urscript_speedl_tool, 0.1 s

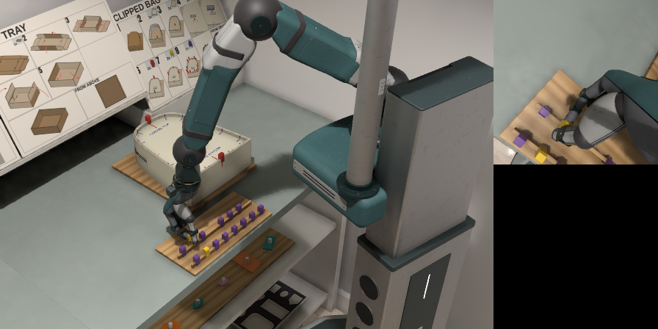R -132 1146 1219, 37 84 -40, -66 54 52, 7, tips 22 19 125, 20 41 115, 5 40 64. Base. Camera 1979, 0 60 80, 100 -1 0

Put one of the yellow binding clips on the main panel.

speedl(in_tool([-0.105, 0.015, -0.180, 0.04, 0.26, 0.52]), a=5)
rq_move(255)
set_thumb([0.000, 0.000, 0.000])
set_index([0.000, 0.000, 0.000])
set_middle([0.000, 0.000, 0.000])
set_base([0.000, 0.000, 0.00])
